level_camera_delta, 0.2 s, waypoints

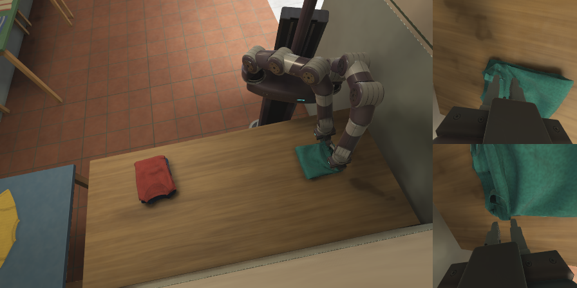R 512 1183 585, 30 95 5, -94 31 -17, 23. L 540 1180 423, 24 97 4, -95 24 -19, 23. Base. Camera 2073, -7 90 44, 100 7 0

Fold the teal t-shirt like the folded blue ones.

R451493486500500501494 L451493495501500500496 B500500499
